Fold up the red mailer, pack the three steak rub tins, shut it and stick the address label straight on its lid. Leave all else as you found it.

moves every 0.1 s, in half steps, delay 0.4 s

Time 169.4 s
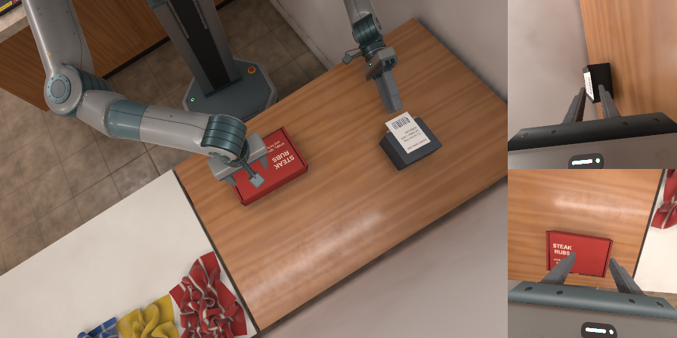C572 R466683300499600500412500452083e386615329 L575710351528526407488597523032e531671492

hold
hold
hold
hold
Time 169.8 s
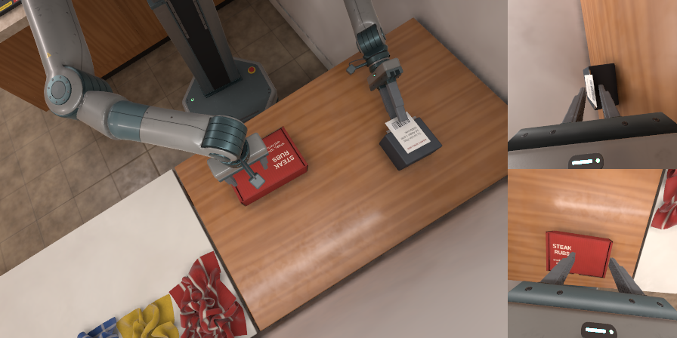C572 R466683299499600501412500452083e386615329 L578710343528526408488597523032e532671484

hold
L496496503
hold
L496498503
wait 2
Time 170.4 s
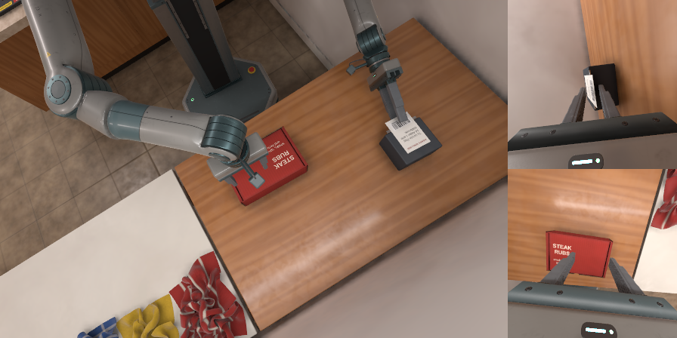C572 R466683300499600500412500452083e386615329 L577710343528526408488597523032e532671484

L497496501498498499468
L497496501
hold
L497498501500500500500
hold
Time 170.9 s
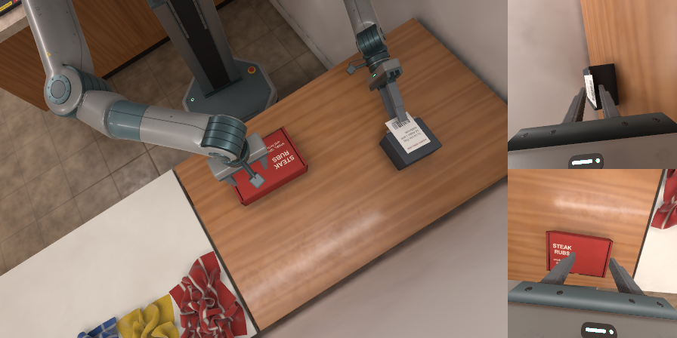C572 R466683300499600500412500452083e386615329 L577710343528526408488597523032e532671484

hold
L496500505
L490488511
L487472518
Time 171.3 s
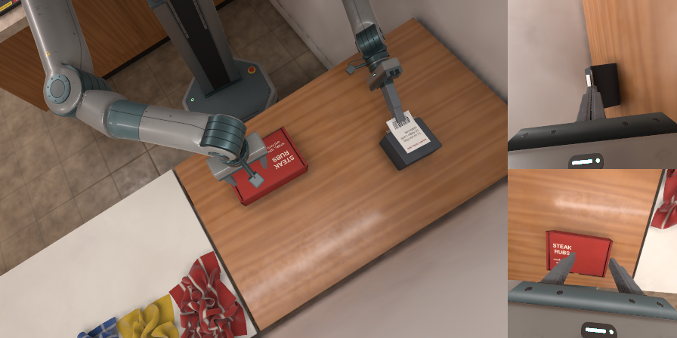C572 R466683300499600500412500452083e386615329 L577709343529524407489597522000e531672484

L484450524e520478532
L481434526
L479426521
L465434508
